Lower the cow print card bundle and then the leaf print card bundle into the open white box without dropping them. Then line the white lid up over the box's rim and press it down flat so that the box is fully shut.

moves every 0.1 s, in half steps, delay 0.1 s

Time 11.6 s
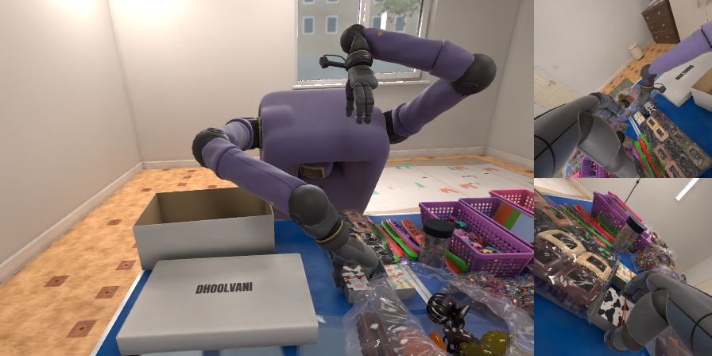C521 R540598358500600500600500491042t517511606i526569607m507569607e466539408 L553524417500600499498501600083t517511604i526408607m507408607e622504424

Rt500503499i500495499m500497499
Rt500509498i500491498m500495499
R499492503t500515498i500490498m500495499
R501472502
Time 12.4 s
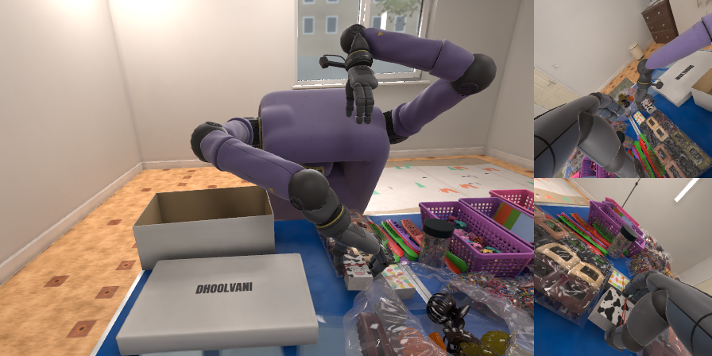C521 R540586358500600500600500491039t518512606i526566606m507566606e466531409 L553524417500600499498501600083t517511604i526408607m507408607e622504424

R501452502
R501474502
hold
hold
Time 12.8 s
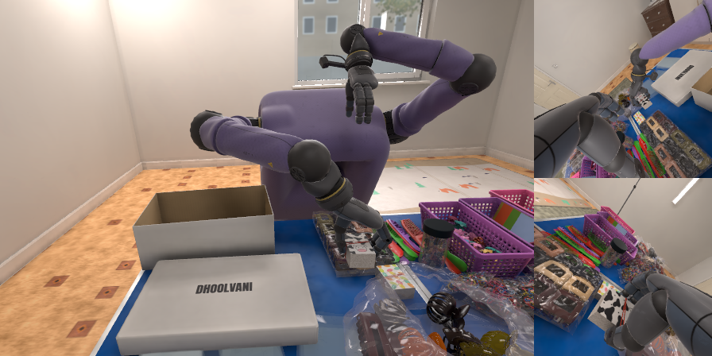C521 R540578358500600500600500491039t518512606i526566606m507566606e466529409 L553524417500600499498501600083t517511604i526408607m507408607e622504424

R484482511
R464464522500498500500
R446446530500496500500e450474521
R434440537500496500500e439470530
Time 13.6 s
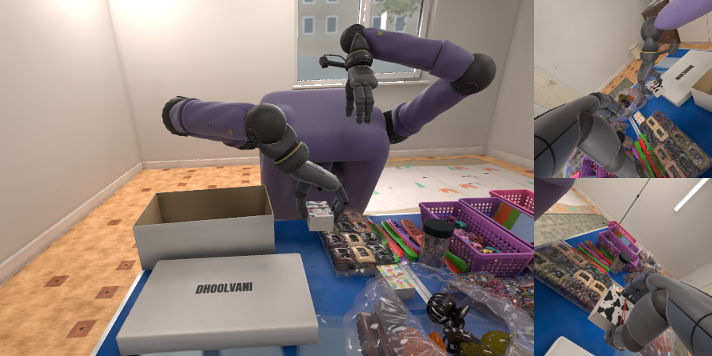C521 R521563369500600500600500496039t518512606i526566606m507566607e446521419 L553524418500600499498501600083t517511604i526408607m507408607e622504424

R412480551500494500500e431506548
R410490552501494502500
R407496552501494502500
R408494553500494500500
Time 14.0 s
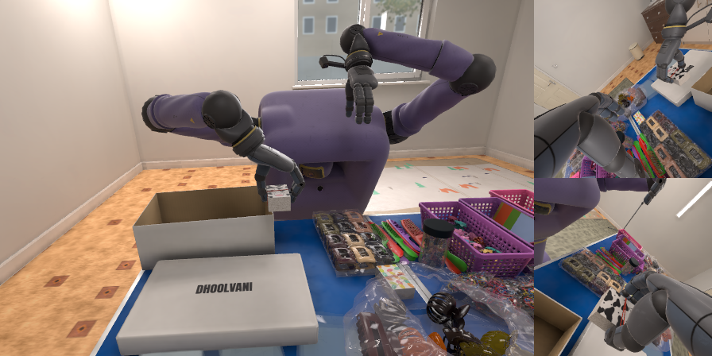C521 R501559379500600500600500500039t517512606i526566606m507566607e430522431 L553525417500600500498500600083t517511604i526408607m507408607e622504424

R408496553e444524559
R407496552501496502500e449522561
R408496553501494502500e458526560
R408498553500494500500e462530560
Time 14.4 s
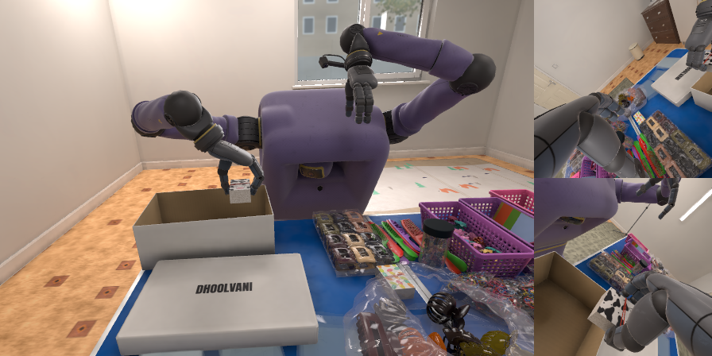C521 R481558390500600500600500503039t517512606i526566606m507566607e416527445 L553524418500600499498501600083t517511604i526408607m507408607e622504424

R410500552502494499500e467532560
R412506551503494501500e473532559
R424530545501494502500e477534554
R438558537
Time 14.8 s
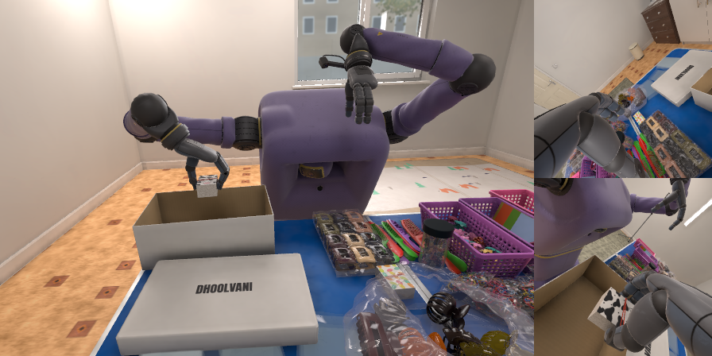C521 R461559401500600500600499508039t517512606i526566606m507566607e408534460 L553524417500600500498500600083t517511604i526408607m507408607e622504424

R463584523500498500500t498515498i500489497
R485596511
R498596505
R502590503
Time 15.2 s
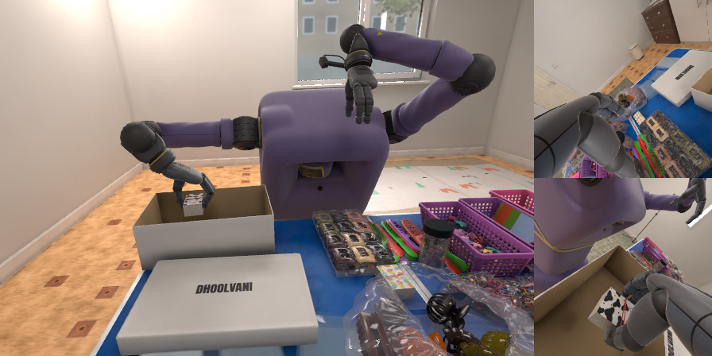C521 R451577406501600500599499510039t517512606i526566606m507566606e404542469 L553524417500600499498501600083t517511604i526408607m507408607e622504424

R502572503
R501548502
R501534502
R503524501
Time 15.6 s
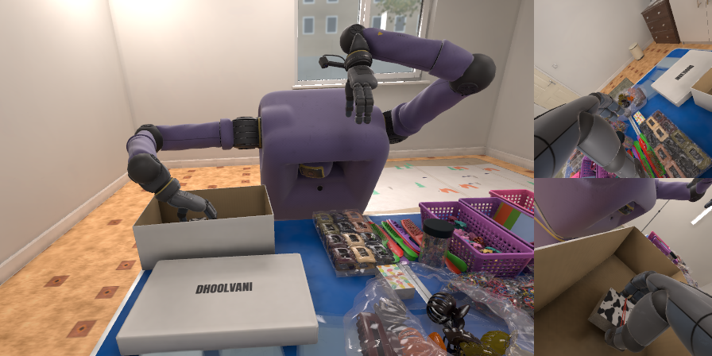C521 R451593406500600500599500510039t517512606i526566606m507566606e404545469 L553524417500600499498501600083t517511604i526408607m507408607e622504424

R503510501
R501500502
hold
hold
hold
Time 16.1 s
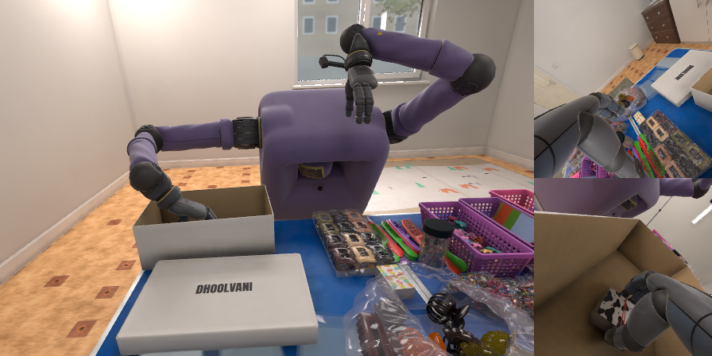C521 R451597406500600500600500510039t517512606i526566606m507566606e404545469 L553524417500600499498501600083t517511604i526408607m507408607e622504424

hold
R503494501
hold
hold
R503496501
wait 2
Rt500508500i500494499m500497500
Rt499500500i500501500m500501500
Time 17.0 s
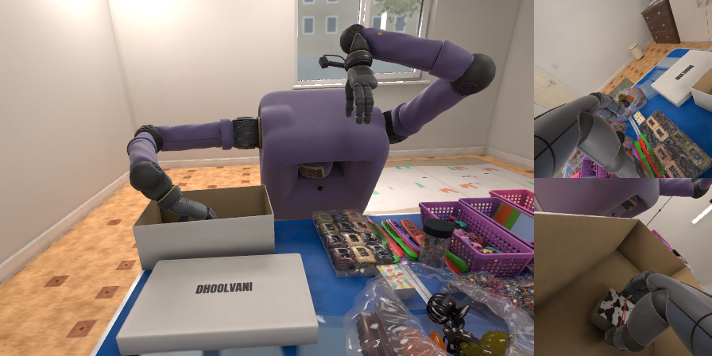C521 R451597406500600500600500510039t517512606i526566606m507566606e404545469 L553524417500600499498501600083t517511604i526408607m507408607e622504424

Rt500498500i500502500m500502500
Rt500496500i500504500m500504500
Rt500493500i500508500m500508500
Rm500508500
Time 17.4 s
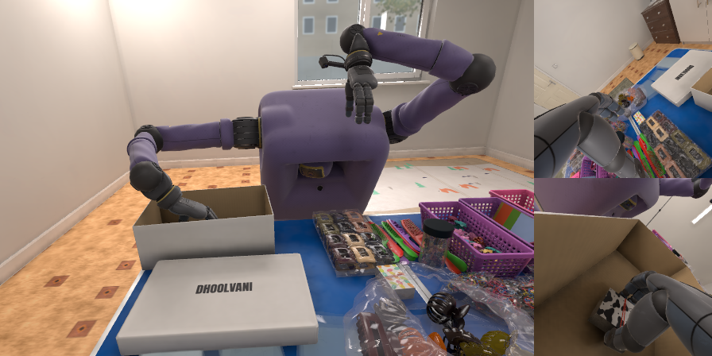C521 R451597406500600500600500510044t516509606i526569607m507569607e404545469 L553524417500600499498501600083t517511604i526408607m507408607e622504424

Rt500497500i500505500m500505500
hold
R501484502i500501500m500501500
R501464502i500501500m500501500
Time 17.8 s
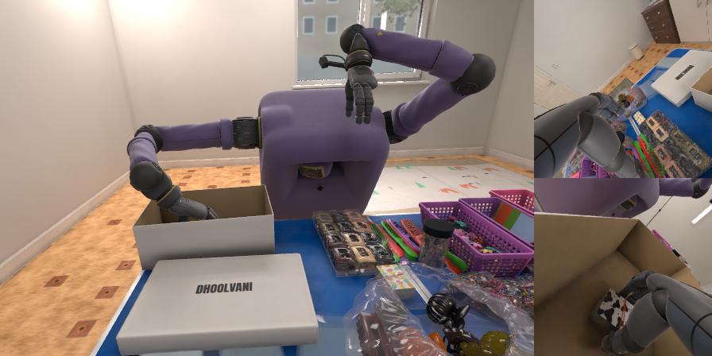C521 R451597406500600500600500510056t516504606i526575607m507575607e404545469 L553524417500600499498501600083t517511604i526408607m507408607e622504424

R501440502t500499500i500502500m500502500
R501422502
R503410501
R502400499e504476482
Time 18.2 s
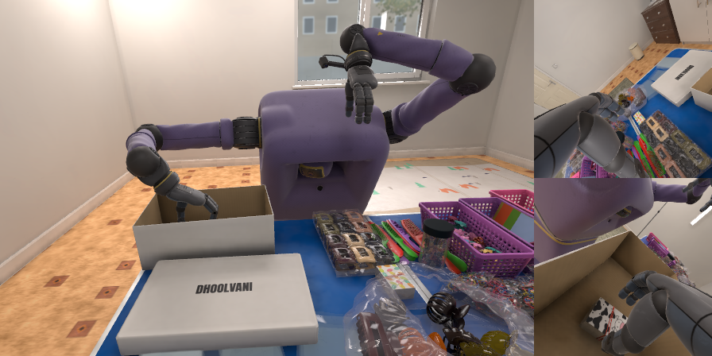C521 R451586406500600500600500510058t516503606i526577607m507577607e404544469 L553524417500600499498501600083t517511604i526408607m507408607e622504424

R515402494t500499500i500501500m500501500e508468473
R540410485e515462457 Le503502501
R565438473e521462443
R583468465e527462434
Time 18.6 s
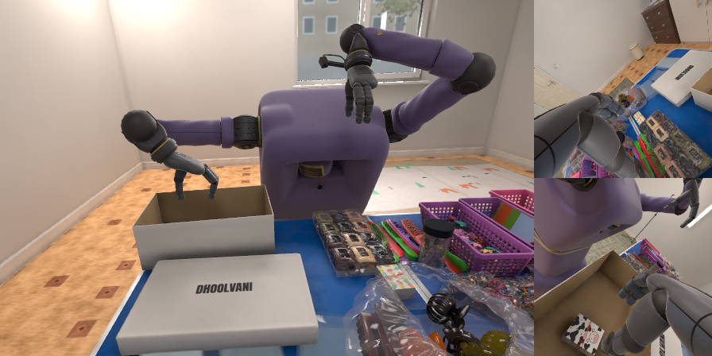C521 R455566404501600500599499510059t516503606i526578607m507578607e406538465 L553524418500600499498501600083t517511604i526408607m507408607e623503424

R594488463
R598496462
R597498460
R597498460e550468426
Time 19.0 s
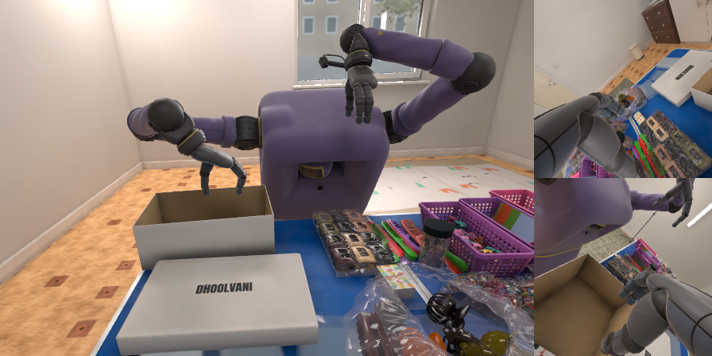C521 R474562396500600500599500510060t516502606i526578607m507578607e412530451 L553524418500600499498501600083t517511604i526408607m507408607e623503424

R598498462
R596496463
R598498462
R597498460e573482434
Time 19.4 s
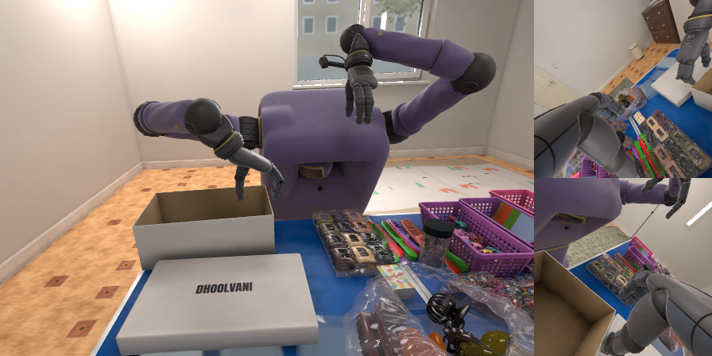C521 R495562387500600501599500510060t516502606i526578607m507578607e424525436 L553524417500600499498501600083t517511604i526408607m507408607e623503424

R595498461498500501500i500501500m500501500e580484437
R595496461e584488442
R595504461e586498445
R593512462e588508449
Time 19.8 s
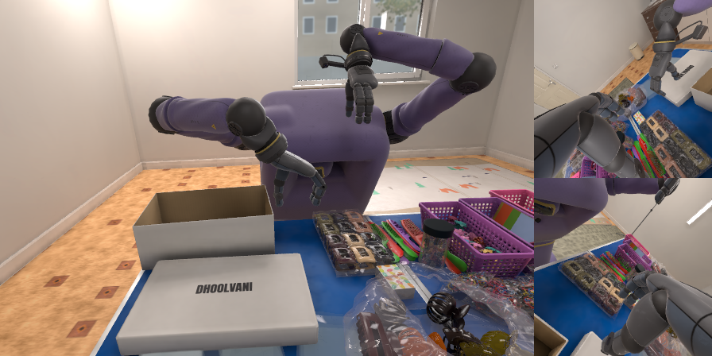C521 R516562378500600500599500510061t516502606i526578607m507578607e440521423 L553524417500600499498501600083t517511604i526408607m507408607e623503424

R591522463e590518452
R591530465e591524458
R586542466t500499500e591532463
R580552467e590538468
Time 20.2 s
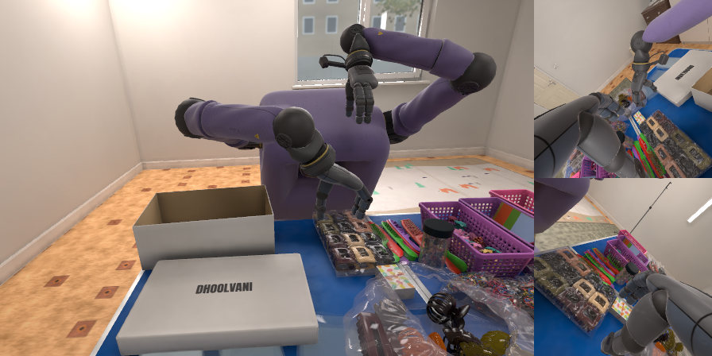C521 R537567370500600501599500510061t516502606i526579607m507579607e459523413 L553524417500600499498501600083t517511604i526408607m507408607e623503424

R575556470e588542476
R569552473
R559544479
R541532487
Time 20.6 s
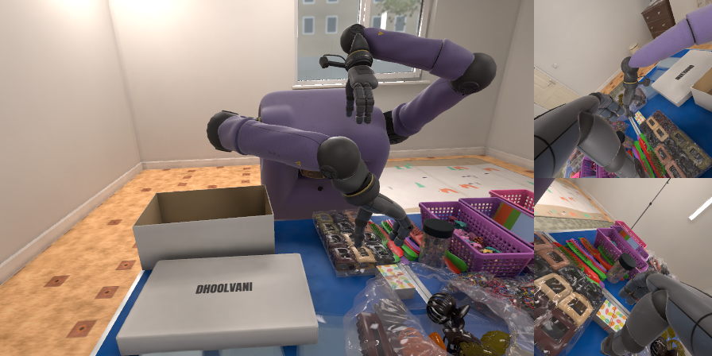C521 R553579363500600501599500510062t516502606i526579607m507579607e478531408 L553524418500600499498501600083t517511604i526408607m507408607e623503424

R523518492
hold
hold
hold
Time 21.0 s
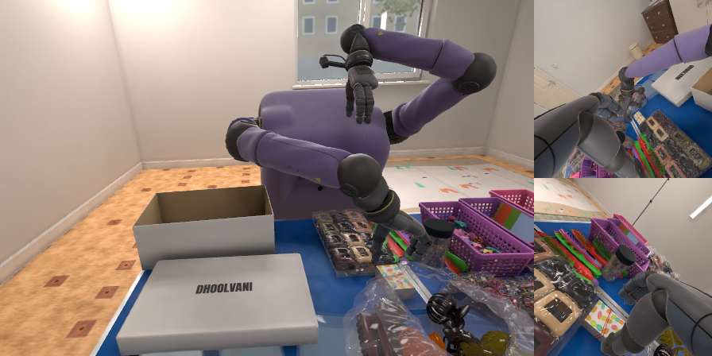C521 R560584360500600501599500510062t516501606i526579607m507579607e486536407 L553524417500600499498501600083t517511604i526408607m507408607e623503424

hold
hold
R497496504
hold
hold
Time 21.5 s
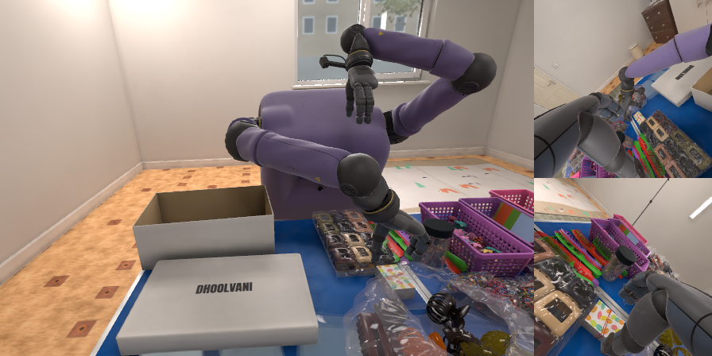C521 R559584360500600500599500510062t516501606i526579607m507579607e485535407 L553524417500600499498501600083t517511604i526408607m507408607e623503424

hold
R499514503500502500500
R499532503
R498538501500504500500
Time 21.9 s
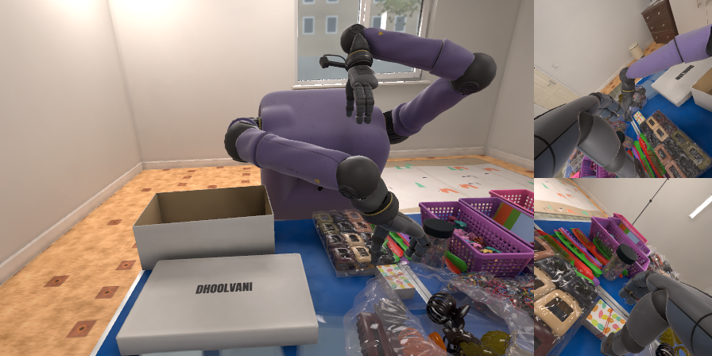C521 R559586360500600500600500509062t516501606i526579607m507579607e485536407 L553524417500600499498501600083t517511604i526408607m507408607e623503424

R498534501
R499530503
R499530503
R499526503e509516500
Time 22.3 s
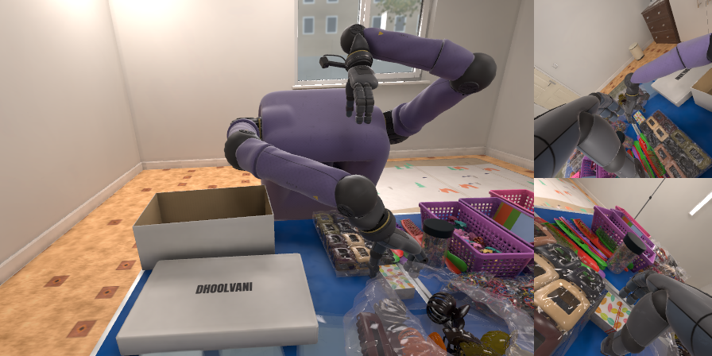C521 R559594360500600501600500508062t516501606i526579607m507579607e485541406 L553524417500600499498501600083t517511604i526408607m507408607e623503424

R499520503
R499508503
R499502503
hold
